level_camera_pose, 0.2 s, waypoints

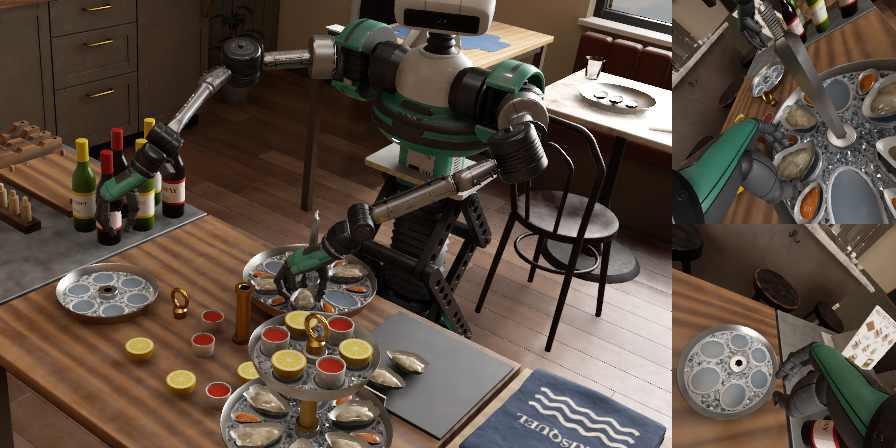R -390 924 1656, 1 100 1, -92 1 -39, 16, tips 15 31 124, 24 62 125, 7 62 125, -10 40 66, -21 39 60. L 21 967 1514, 1 100 0, 99 -1 -14, 49, tips 16 -15 124, 24 -78 125, 6 -78 125, -10 -41 60, -21 -40 54. Base. Camera 1061, 4 46 88, 100 -9 0
R403731664501600501408501461016t500500500i500500500m500500500r500500500l500500500 L505742629501600500599499486049t500500500i500500500m500500500r500500500l500500500 B500500500

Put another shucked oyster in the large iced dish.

R403731664501600501408501461015i501500500 L505743629501600500599499486034t500495499i500503499m501502499r500501501
